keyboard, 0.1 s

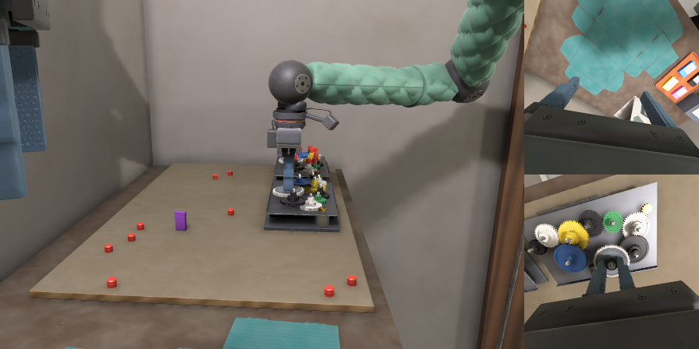R 56 269 929, 0 100 0, -8 0 -100, 20. L -150 60 275, 0 100 0, 34 0 -94, 110. Base. Camera 1153, 0 26 97, 100 0 0

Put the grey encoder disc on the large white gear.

R> s1 z10
